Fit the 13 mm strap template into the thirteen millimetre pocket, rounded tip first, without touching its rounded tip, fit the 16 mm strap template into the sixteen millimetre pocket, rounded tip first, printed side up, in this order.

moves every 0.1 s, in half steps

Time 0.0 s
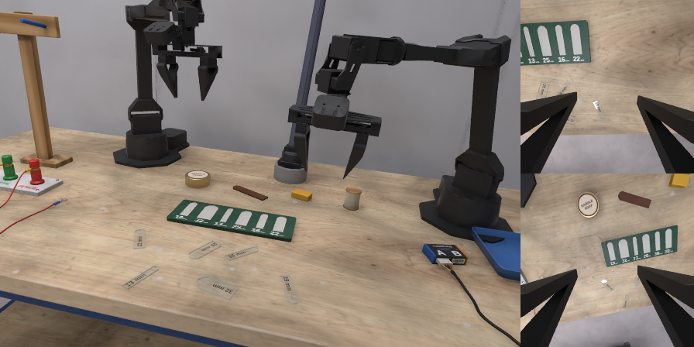C520 R461534445499600501595501468066 L534554397501600501594499467066

R500488500496500498460 L498484500498500504500
R499496488494500499460
R499510470492502499460
R496530442488504501466
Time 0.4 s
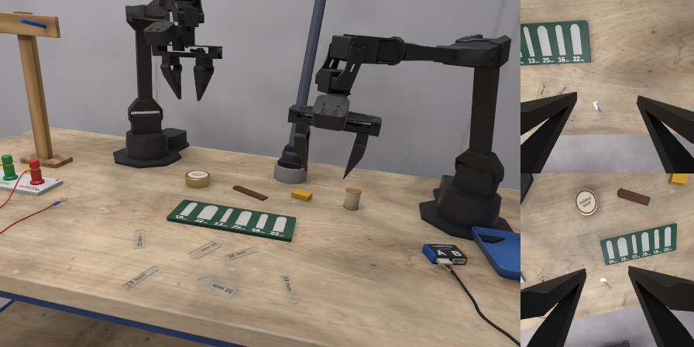C520 R462535443499600499595500468042 L534554397501600501595499467066

R493550412486508503500
R489562395484510506500
R488566385482510506500
R488566383481510506500
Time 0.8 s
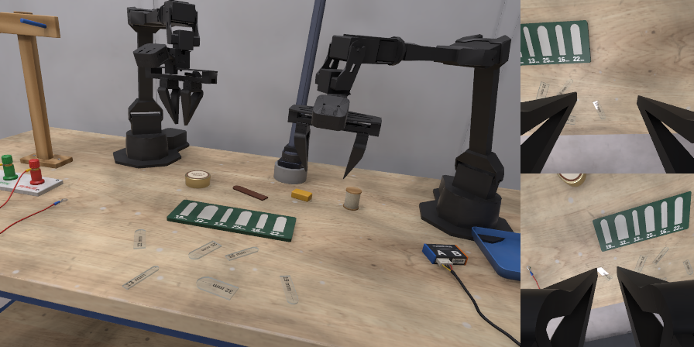C520 R460546428495600494593502463021 L534554397501600501595499467066

R488568381479510506500
R488568381479510508500
R490566378479510508500
R492564378479510508500
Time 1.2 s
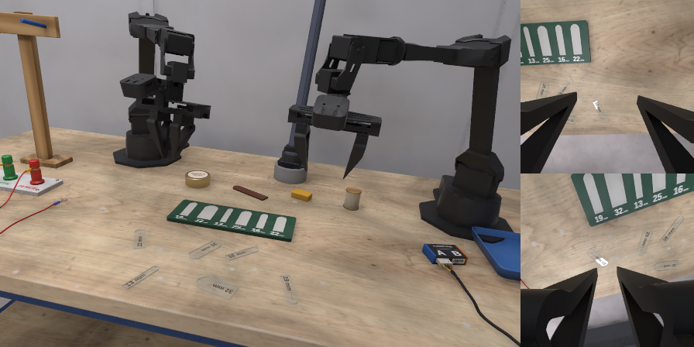C520 R458560410490598485591503458021 L534554397501600501595499467066

R494566378481510506500
R494568378481510506500
R494568378481510508500
R490568382481510508500
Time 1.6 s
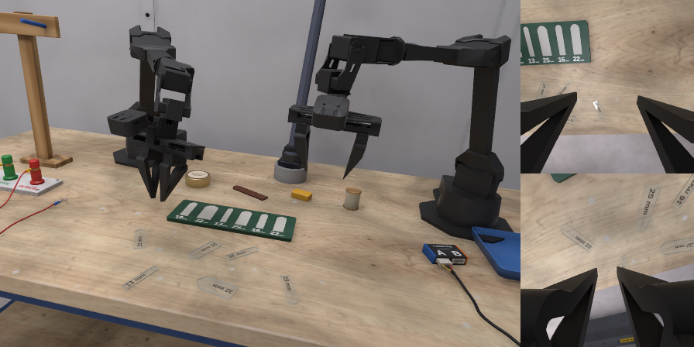C520 R457573392484596479588504453021 L534554397501600501595499467066

R487568389481508508500
R488568399481508508500
R489566413483508508500
R493552430
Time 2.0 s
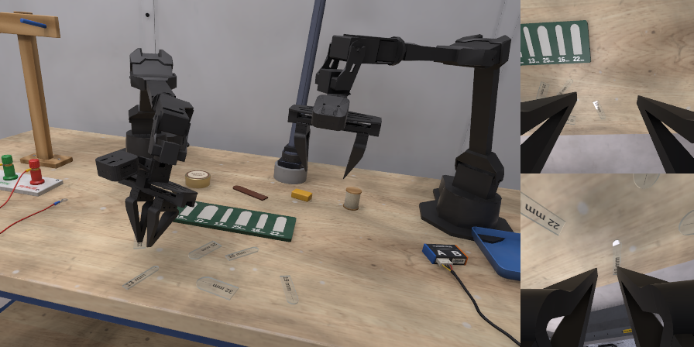C520 R456587378478594473586506449021 L534554397501600501595499467066

R497534450488504503500
R500512464
hold
hold
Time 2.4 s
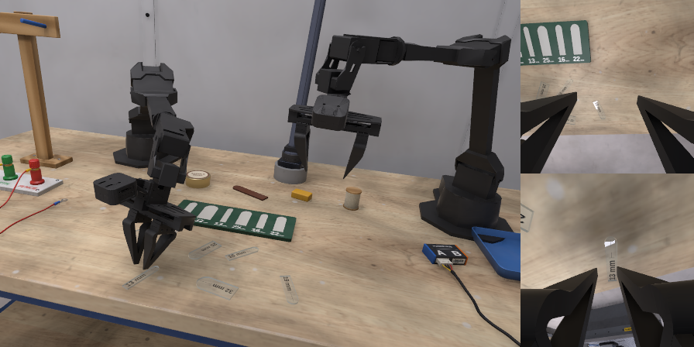C520 R456593373476593472585506448021 L534554397501600501595499467066

hold
R499480490
R499486490
R501494492496500498500
R505500489
R507506487498498500500
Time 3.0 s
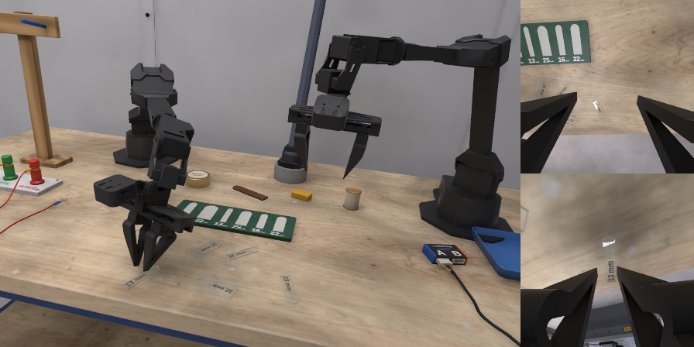C520 R456594373476593472585506448021 L534554397501600501595499467066

R507508487
R507506489496498498479
R505502491
R505498491496500498500
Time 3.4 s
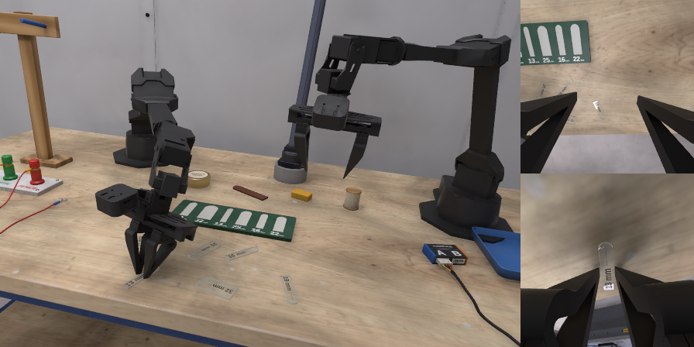C520 R457597372477593471586506449013 L534554397501600501595499467066

hold
hold
hold
R508460501494498499500
R517422512490496499500
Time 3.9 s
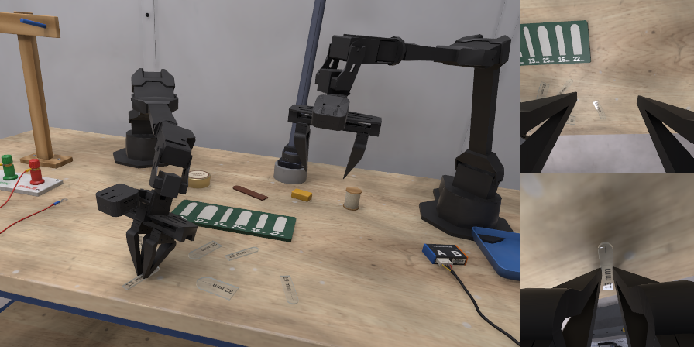C520 R457597372477593471586505449012 L534554397501600501595499467066

R533402543484490500500
R550392571480484502500
R564396596474478503500
R567418610474474505500
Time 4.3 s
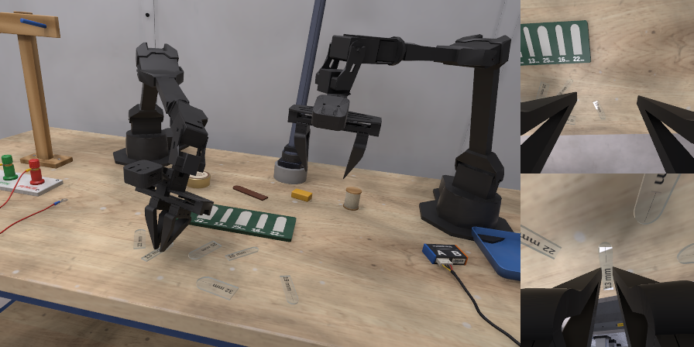C520 R463588384477590463589505455012 L534554397501600501595499467066

R564438614475474507500
R557444609475476507500
R557450607474476505500
R559456609474476503500
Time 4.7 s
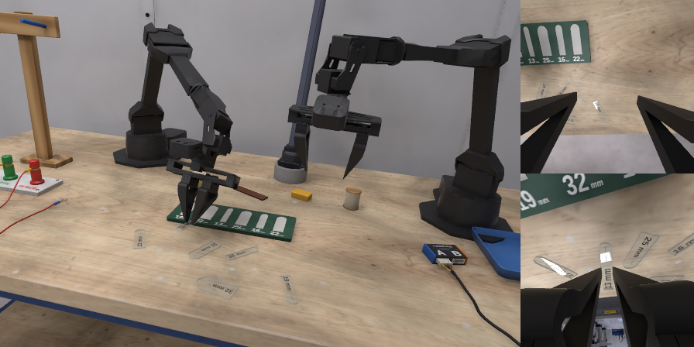C520 R472585403478585452594505465012 L534554397501600501595499467066

R566464610472474503500
R567472610472474501500
R565480602474476501500
R557488587478478500500
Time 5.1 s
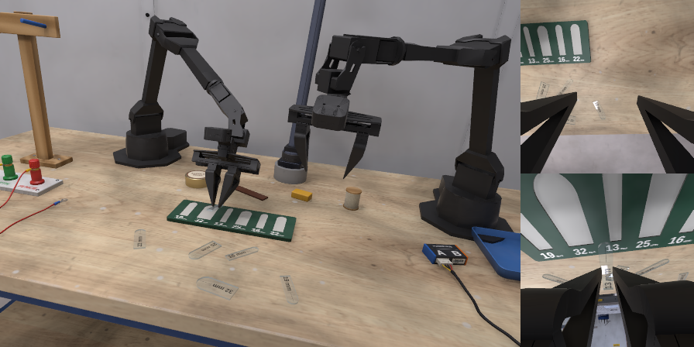C520 R482586421482578440597504476012 L534554397501600501595499467066

R539504562486484503500
R522518538492488503500
R510512515494492503500
R502508504
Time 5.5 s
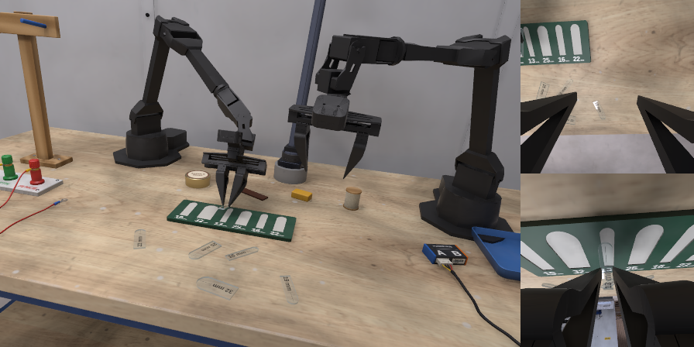C520 R485589427484575436598505482012 L534554397501600501594499467066

hold
hold
R508496497498498498509
R510496495
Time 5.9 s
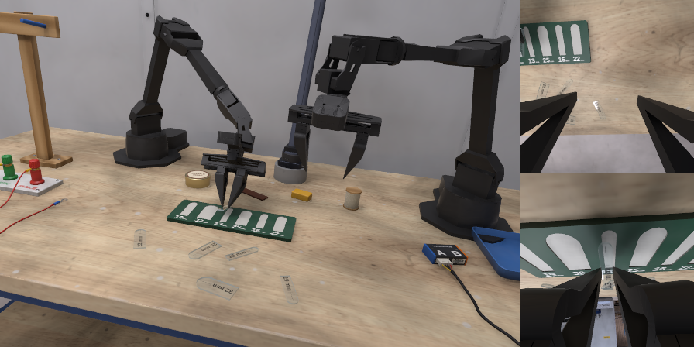C520 R485590427484575436598505482012 L534554397501600501594499467066

R512498495
R513498493
R515498492498498496500
R517498492
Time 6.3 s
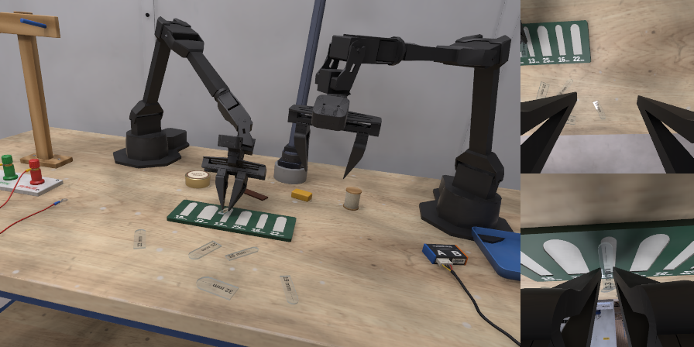C520 R485592427484575436598506482013 L534554397501600501594499467066

hold
hold
hold
hold
R506492495494500499500
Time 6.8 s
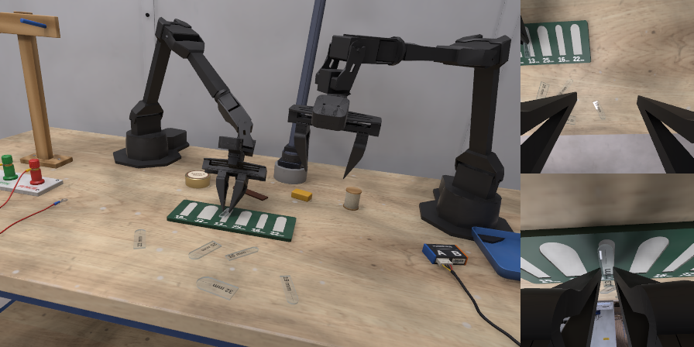C520 R486592427484575436598506482013 L534554397501600501594499467066

R502494496488500501500
R502496498484500502500
R504494502484500504500
R506484503488500501500
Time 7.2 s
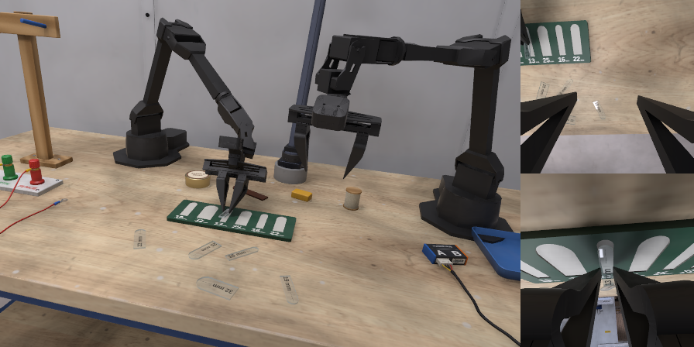C520 R486592427483571432598504481013 L534554397501600501594499467066

R509474507490498499500
R511472509
R509472509494498497500
R509470507
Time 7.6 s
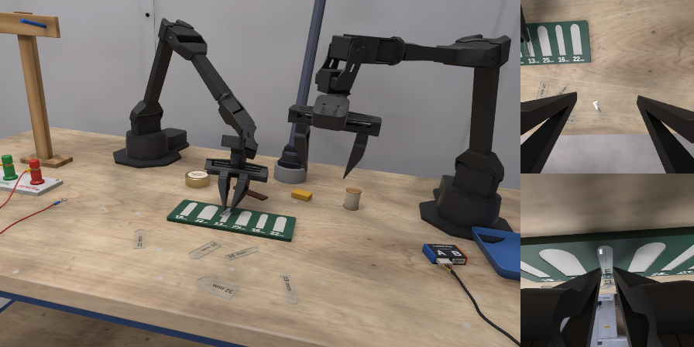C520 R486592428483569430598505481013 L534554397501600501594499467066

hold
hold
hold
R504482502492500499500
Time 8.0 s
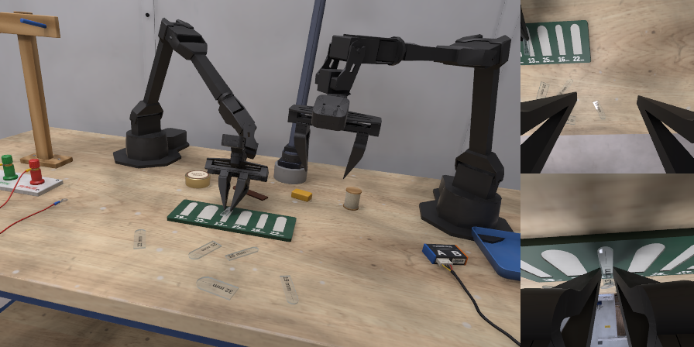C520 R486592429483569430598505481013 L534554397501600501594499467066

R502492502488498501500
R502494504486498503500
R502496504486498503500
R504496504488498503500
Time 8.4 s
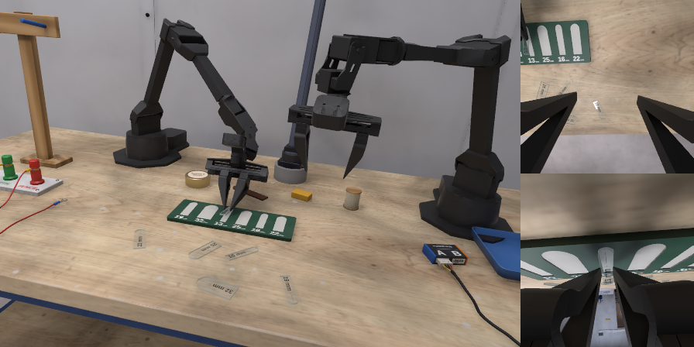C520 R486591429482564425598504480013 L534554397501600501594499467066

hold
hold
R502496502494498503500
R502496500490498503500
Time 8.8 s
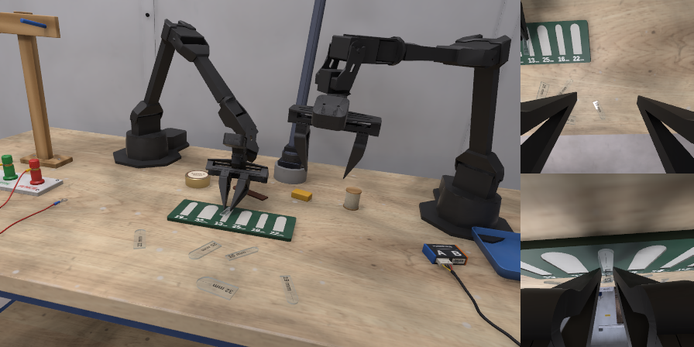C520 R486591429482562424598504480013 L534554397501600501594499467066

R502494502488496503500
R504494502486496503500
hold
hold
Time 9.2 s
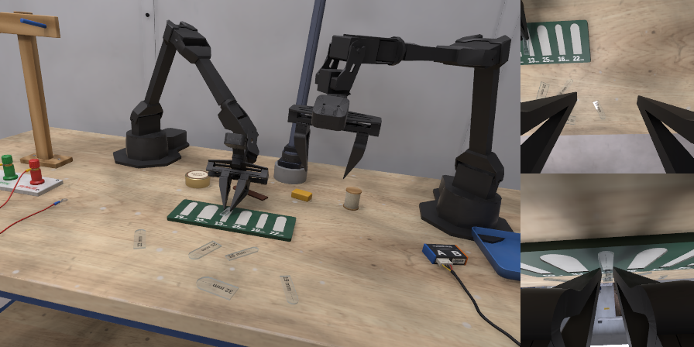C520 R487591429482557420598504481013 L534554397501600501594499467066

hold
R504498502500498500500
R504502504
R506504503502496498500
R507504505502496498510
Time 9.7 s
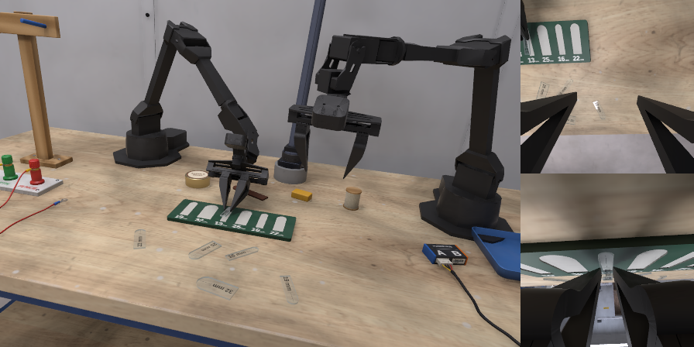C520 R487591429482557420598505481013 L534554397501600501594499467066

R505502506502498498508
hold
hold
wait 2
R504458500498500496500 L486492497494506505460
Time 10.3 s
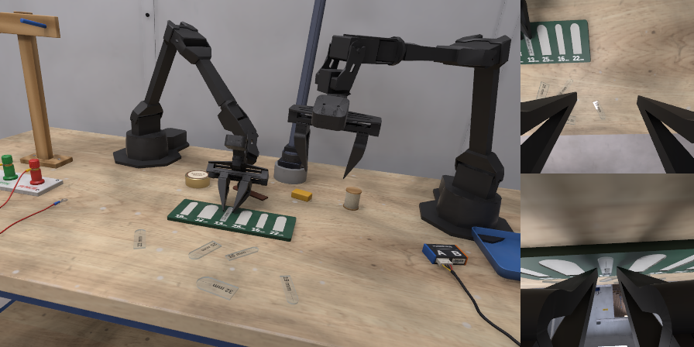C520 R487592429483558420598504482021 L534554397501600501594499467066

R502420498499500494540 L472504497489514507460
R490378501509502491540 L453520495483524508460
R478348504519504488540 L437534494479532510468
R465348508531506485500 L431546495479538510500
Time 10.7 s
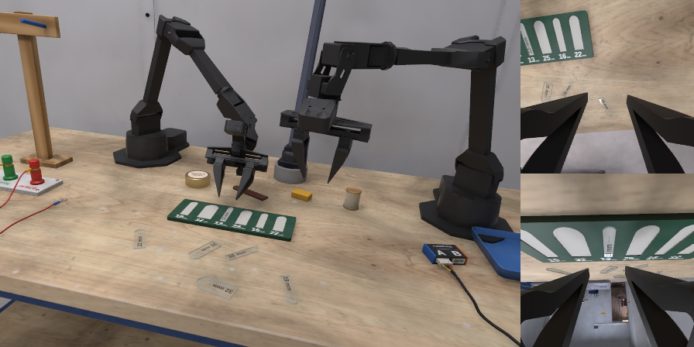C520 R485582431483563424598507484044 L529558396499600494591499458038

R455360515538506482500 L429552493479538510500
R454378523542506482500 L429556493479538510500
R455392529544506479500 L427556495477538512500
R459404530546506481500 L425558498477540514500
